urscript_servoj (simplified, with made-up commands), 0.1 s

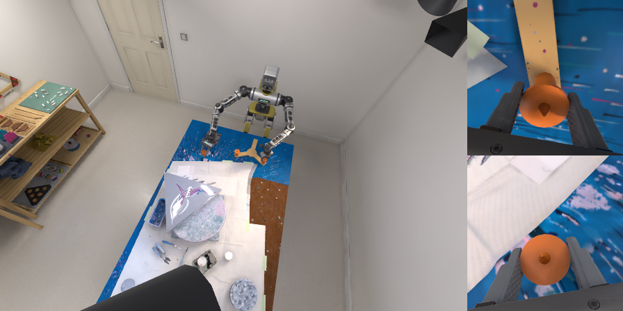R joints 66 42 -72 54 -132 44 41, 682 -424 821, 65 -21 -73, -31 -95 0, 48. L joints 78 18 -83 53 -102 86 -107, 582 148 826, 1 0 -100, -61 79 0, 48. Torso joints 363. Base. Camera 1725 27 2489, -55 -9 -83, -26 96 7
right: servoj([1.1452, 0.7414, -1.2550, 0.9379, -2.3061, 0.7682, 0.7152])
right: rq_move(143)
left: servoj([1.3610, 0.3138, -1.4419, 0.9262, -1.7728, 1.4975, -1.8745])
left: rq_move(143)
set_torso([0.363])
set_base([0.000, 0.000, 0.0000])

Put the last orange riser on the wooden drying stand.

right: servoj([1.2054, 0.7840, -1.2374, 1.0234, -2.2850, 0.8670, 0.7040])
right: rq_move(165)
left: servoj([1.3606, 0.3137, -1.4418, 0.9254, -1.7732, 1.4962, -1.8737])
left: rq_move(166)
set_base([0.000, 0.000, -0.0001])
